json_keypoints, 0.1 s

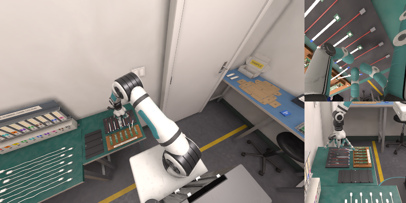R 602 206 859, 0 0 -100, 1 -100 0, 19, tips 0 -18 133, 113 -36 129, 10 14 132, -10 13 132, -107 -35 135. Base. Camera 14 158 1731, 58 -26 -78, -40 -92 0
{"arm": {"points": [602.8, 205.9, 978.8, 602.2, 225.1, 858.8, 602.5, 186.5, 858.8], "thumb": [0.0, -17.5, 132.7], "index": [112.7, -36.2, 129.4], "middle": [10.3, 14.1, 132.4], "ring": [-10.3, 13.5, 132.5], "little": [-106.5, -35.0, 134.7]}, "base": [0.0, 0.0, 0.000]}

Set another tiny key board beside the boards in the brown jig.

{"arm": {"points": [609.4, 207.1, 954.8, 609.6, 226.8, 834.8, 609.9, 187.6, 834.8], "thumb": [0.0, -18.0, 133.0], "index": [112.7, -36.1, 129.6], "middle": [10.3, 14.3, 132.3], "ring": [-10.3, 13.5, 133.0], "little": [-110.3, -36.3, 131.1]}, "base": [0.0, -0.2, 0.000]}
